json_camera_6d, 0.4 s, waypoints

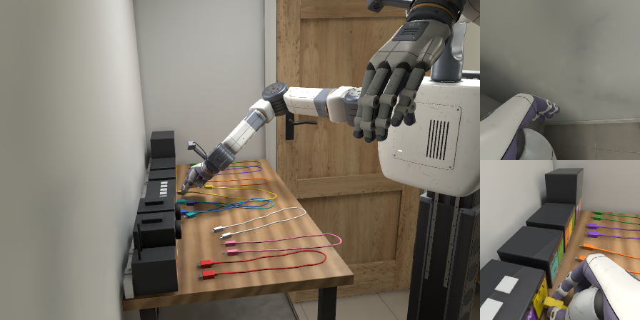R -201 107 1430, -59 79 16, -13 -29 95, 2, tips 15 33 124, 16 55 125, 6 45 63, -10 43 56, -22 42 50. L 205 -51 556, 2 96 29, 77 -20 61, 96, tips 15 12 123, 21 -106 124, 4 -106 125, -13 -107 122, -28 -104 102. Base. Camera 551, -2 -96 -29
{"right": {"position": [-0.201, 0.107, 1.430], "rotation": [-0.799, -0.536, -0.272, -0.131, -0.287, 0.949], "gripper": 0.002, "thumb": [0.015, 0.033, 0.124], "index": [0.016, 0.055, 0.125], "middle": [0.006, 0.045, 0.063], "ring": [-0.010, 0.043, 0.056], "little": [-0.022, 0.042, 0.050]}, "left": {"position": [0.205, -0.051, 0.556], "rotation": [-0.640, -0.209, 0.740, 0.768, -0.202, 0.607], "gripper": 0.096, "thumb": [0.015, 0.012, 0.123], "index": [0.021, -0.106, 0.124], "middle": [0.004, -0.106, 0.125], "ring": [-0.013, -0.107, 0.122], "little": [-0.028, -0.104, 0.102]}, "base": [0.000, 0.000, 0.000]}

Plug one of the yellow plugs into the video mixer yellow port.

{"right": {"position": [-0.204, 0.109, 1.430], "rotation": [-0.797, -0.538, -0.274, -0.134, -0.285, 0.949], "gripper": 0.000, "thumb": [0.023, 0.058, 0.114], "index": [0.021, 0.031, 0.114], "middle": [0.006, 0.045, 0.063], "ring": [-0.011, 0.042, 0.056], "little": [-0.021, 0.041, 0.051]}, "left": {"position": [0.202, -0.050, 0.556], "rotation": [-0.640, -0.208, 0.740, 0.768, -0.204, 0.607], "gripper": 0.096, "thumb": [0.015, 0.012, 0.123], "index": [0.021, -0.106, 0.124], "middle": [0.004, -0.106, 0.125], "ring": [-0.013, -0.107, 0.122], "little": [-0.028, -0.104, 0.102]}, "base": [0.000, 0.000, 0.000]}
